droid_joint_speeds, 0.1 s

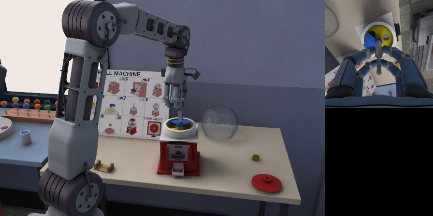R joints 24 12 98 0 70 169, 766 -205 254, -1 0 -100, -97 23 1, 12, tips 18 -14 146, 18 14 147, -18 7 144, -18 -7 144. Torso joints 271. Base. Camera -308 -373 728, 89 18 -41, 19 -98 -1

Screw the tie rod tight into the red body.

[0.00, -0.02, 0.03, 0.00, -0.01, -0.22, 0.90, 0.000, 0.000, 0.000, 0.000, 0.000, 0.000, 0.000, 0.015, 0.008, 0.000, -0.011, 0.010, 0.000, 0.000, 0.000, 0.00]
